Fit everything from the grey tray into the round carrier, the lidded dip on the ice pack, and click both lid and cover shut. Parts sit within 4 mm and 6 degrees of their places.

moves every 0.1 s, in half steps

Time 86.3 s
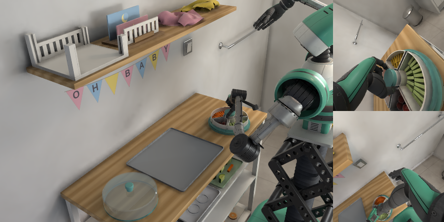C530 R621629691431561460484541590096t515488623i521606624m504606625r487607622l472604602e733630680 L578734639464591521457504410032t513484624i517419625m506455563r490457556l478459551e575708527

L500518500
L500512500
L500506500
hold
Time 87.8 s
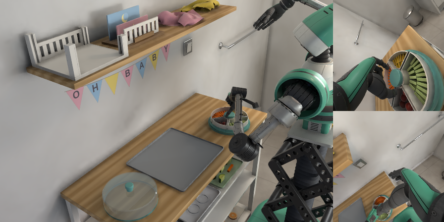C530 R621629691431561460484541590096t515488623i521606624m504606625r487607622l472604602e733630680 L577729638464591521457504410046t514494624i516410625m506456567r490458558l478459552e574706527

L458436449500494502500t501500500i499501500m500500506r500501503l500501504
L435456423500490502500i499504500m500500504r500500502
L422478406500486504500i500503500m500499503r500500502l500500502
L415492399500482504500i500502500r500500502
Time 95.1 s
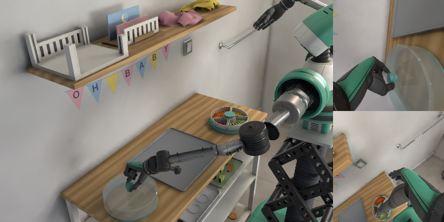C530 R621629691431561460484541590096t515488623i521606624m504606625r487607622l472604602e733630680 L458731499444579474542500409014t515474624i516433626m506456564r490459557l478459552e572667487

L500476500m500499499r500499499l500499499
L502454500500502500500
L506434505
L520414520500506500500m500499499r499499499
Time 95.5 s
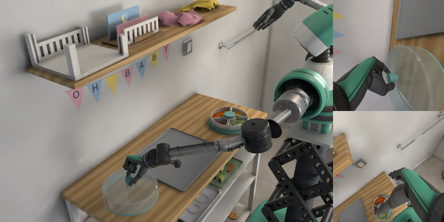C530 R620629691431561460484540590096t515488623i521606624m504606625r487607622l472604602e733630680 L459721500444579474541500409015t515474624i516433626m506455563r490458556l478458551e573663485

L537408539500512500500
L560426563500520500500
L579452586500526500500
L591478599500530498500
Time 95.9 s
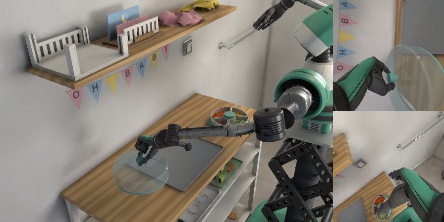C530 R621629691431561460484540590096t515488623i521606624m504606625r487607622l472604602e733630680 L469708512441578481529499404015t515474624i516433626m506455562r490458556l478458551e581647478

L593492603500532498500
L593500605500534500500
L593500605502534500500
L593500605502534498500
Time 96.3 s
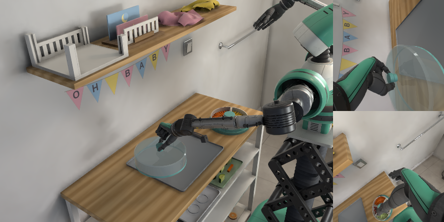C530 R621629691431561460484541590096t515488623i521606624m504606625r487607622l472604602e733630680 L490708536438579497504499400015t515474624i516433626m506455562r490458556l478458551e587640476

L593500605502534498500
L593500603500534500500
L591498603500534500500
L591498605502534500500
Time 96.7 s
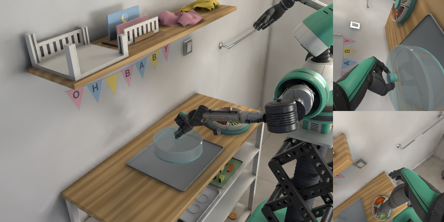C530 R621629691431561460484541590096t515488623i521606624m504606625r487607622l472604602e733630680 L509708558439579511480499402015t515474624i516433626m506455562r490458556l478458551e588638475

L591498605502534500500e481504512
L591498603500532500500
L591498603500532498500
L589498605502534500500
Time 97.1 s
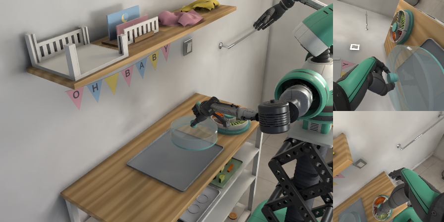C530 R621629691431561460484541590096t515488623i521606624m504606625r487607622l472604602e733630680 L528708580444579525458499409015t515474624i516433626m506455562r490458556l478458551e583640478

L589498603502534500500
L589496603502534500500
L589496601502534500500
L589496601500532500500
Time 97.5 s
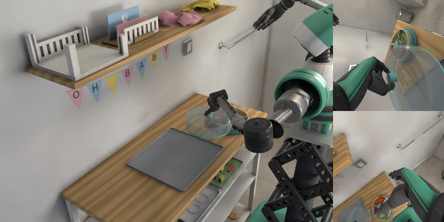C530 R621629691431561460484540590096t515488623i521606624m504606625r487607622l472604602e733630680 L547708602452579538438500422015t515474624i516433626m506455562r490458556l478458551e574661484

L589496603500532500500
L587496603502532500500e462606600
L585498599502530500500e467580605
L580500590500524500500
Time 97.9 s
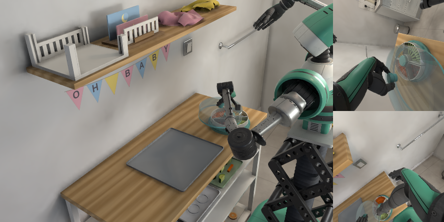C530 R621629691431561460484540590096t515488623i521606624m504606625r487607622l472604602e733630680 L565708623461579547422500437015t515474624i516433626m506455562r490458556l478458551e567685503

L573502580500518500500
L560508567502512500500
L551514556502508500500t506462483r500499500
L533526535
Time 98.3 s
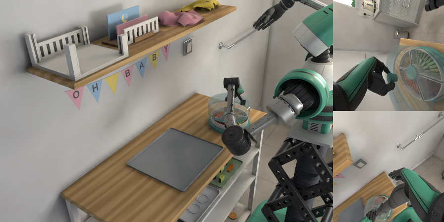C530 R621629691431561460484541590096t515488623i521606624m504606625r487607622l472604602e733630680 L576710636465579550418500443015t515474624i516433626m506455562r490458556l478458551e564694521

L518532519
L504530506
L500520500
Lt502462483
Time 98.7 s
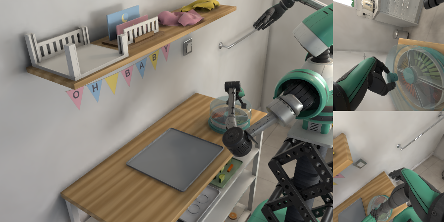C530 R621629691431561460484541590096t515488623i521606624m504606625r487607622l472604602e733630680 L578716638465579551418500443015t518474624i516433626m506455562r490457556l478458551e566696522

L502502498
hold
hold
L500498500
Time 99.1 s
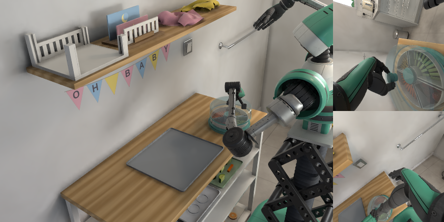C530 R621629691431561460484541590096t515488623i521606624m504606625r487607622l472604602e733630680 L578717638465579551418500443015t517474624i516433626m506455562r490457556l478458551e566696522

hold
hold
hold
L500500502498500502500t503459481i508542478
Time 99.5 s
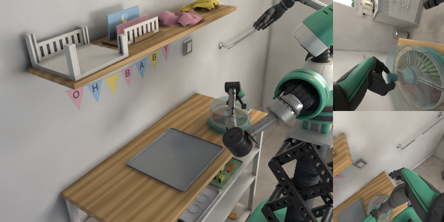C530 R621629691431561460484541590096t515488623i521606624m504606625r487607622l472604602e733630680 L578717638465579551418500443015t517474624i516433626m506455562r490457556l478458551e566696522

L499504506t503458480i508542477
L499516506
L498528502500500502500
L500534500
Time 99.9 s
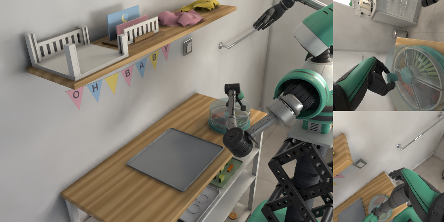C530 R621629691431561460484541590096t515488623i521606624m504606625r487607622l472604602e733630680 L578721639464579550418498443015t517474624i515433625m506455562r490457556l478458551e567697523

L500530498
L500524500
L500520500
L500516500
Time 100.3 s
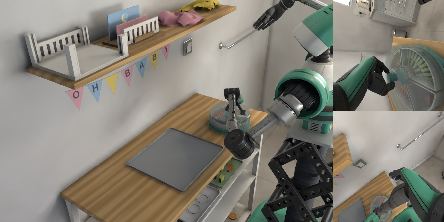C530 R621629691431561460484541590096t515488623i521606624m504606625r487607622l472604602e733630680 L578726639464579550418498443015t517474624i515433625m506455562r490457556l478458551e568699522

L500516498
L500518498
L500518500
L500524500t503459481i509543477
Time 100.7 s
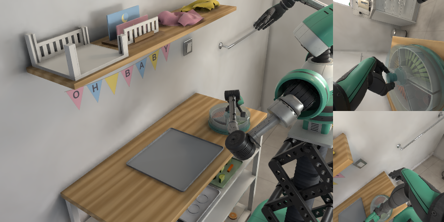C530 R621628690431561460483540590096t515488623i521606624m504606625r487607622l472604602e733630680 L578728639463578551418498443015t515473624i515432625m506455562r490457556l478458551e569700521

L500530502
L498534502t505459480
L498536502
hold
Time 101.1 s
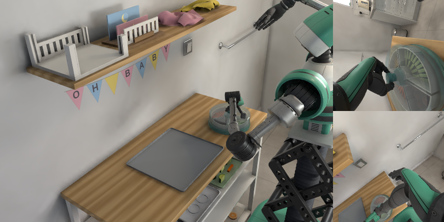C530 R621628690431561460483540590096t515488623i521606624m504606625r487607622l472604602e733630680 L578729639463577552418499443015t513473624i515432625m506455562r490457556l478458551e569700521

L498534502
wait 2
L498524502
L498514502
L498504502
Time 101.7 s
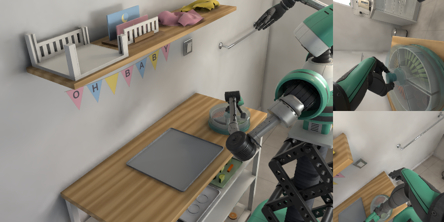C530 R621628690431561460483540590096t515488623i521606624m504606625r487607622l472604602e733630680 L578729639463577551418499443015t514473623i515432625m506455562r490457556l478458551e569700521

L500494502
L500492502
L500490502
L500490500
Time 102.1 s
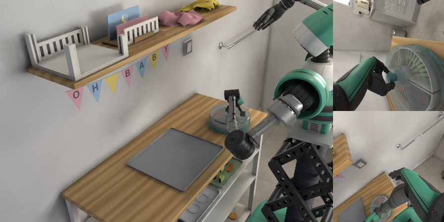C530 R621629691431561460484541590096t515488623i521606624m504606625r487607622l472604602e733630680 L578728639464579550418498443015t516473624i515432625m506455562r490457556l478458551e568700522

hold
hold
L502496500t501478493i504524492
L502500500t499500500i499500500
Lt500501500i500499500
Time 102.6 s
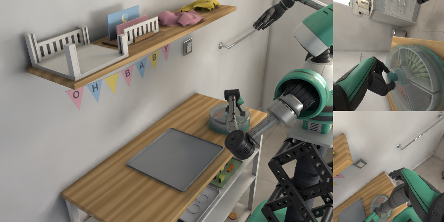C530 R621628691431561460484540590096t515488623i521606624m504606625r487607622l472604602e733630680 L578728639463578550418498443017t517475624i515431625m506455562r490457556l478458551e568699522

Lt499501500i499498500
L500492500t499501500i500498500
L500478498t500501500i500498500
L500456498t499509500i500492500m500501504r500502503l501502502
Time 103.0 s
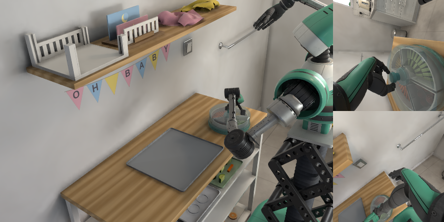C530 R621629691431561460484541590096t515488623i521606624m504606625r487607622l472604602e733630680 L578725639464578550418498443020t517477624i515428625m506455562r490457556l478458551e568699522

L501438494t499513500i500487500m500501506r500503504l501502503
L504420478t499513500i500488500m500500506r500502506l501502506
L504414457i500494500m500500506
L506436431i500498500m500501505
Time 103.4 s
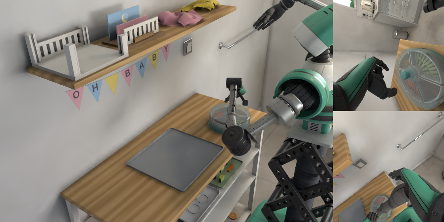C530 R621629691431561460484541590096t515488623i521606624m504606625r487607622l472604602e733630680 L578708633463578550418498443039t515490624i515416626m506456570r490460562l479461557e565694520

L509466413m500501504r500500502l500500502
L511490413m500501503r500500502l500500502
L508498429r500500502
L506502451r500500502
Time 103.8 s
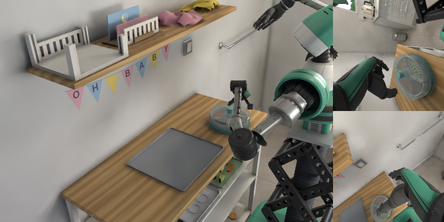C530 R621628691431561460483540590096t515488623i521606624m504606625r487607622l472604602e733630680 L580705617463578550418498443040t516491624i515416626m506457574r490460565l478461559e567684502

R500500502 L503502470
hold
L500500496
hold
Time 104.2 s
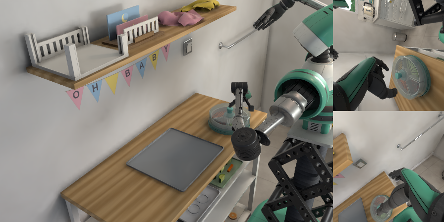C530 R621629691431561460484541590096t515488623i521606624m504606625r487607622l472604602e733630680 L580705614464578550418498443040t516491624i515416626m506457574r490460566l478461559e568681497

hold
hold
hold
hold
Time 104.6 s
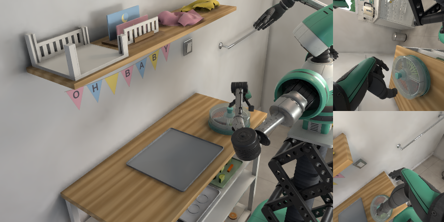C530 R621628691431561460484541590096t515488623i521606624m504606625r487607622l472604602e733630680 L580705614464578550418498443040t516491624i515416626m506457574r490460566l478461559e568681497

hold
hold
hold
hold
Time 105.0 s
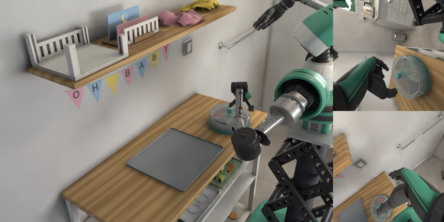C530 R621628691431561460484541590096t515488623i521606624m504606625r487607622l472604602e733630680 L580705614464578550418498443040t516491624i515416626m506457574r490460566l478461559e568681497

done
